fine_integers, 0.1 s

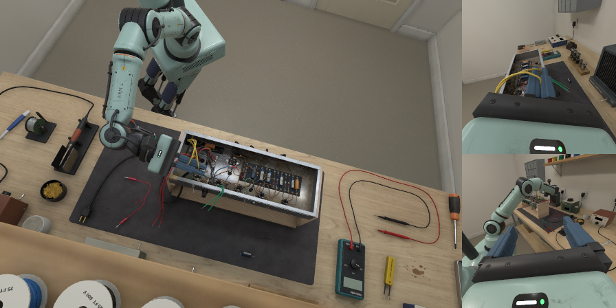R 319 -81 333, -20 98 -7, 97 20 9, 94. L 182 726 248, -65 74 -13, 73 57 -37, 5. Camera 316 930 906, -31 -28 -91, -85 52 13
31892,-8072,33294,-10538,-14126,-10953,9400,18220,72565,24753,-9928,-14015,-3461,503

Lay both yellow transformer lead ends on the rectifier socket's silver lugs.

31892,-8081,33296,-10538,-14126,-10953,9400,18281,73140,23973,-10065,-14105,-3218,0
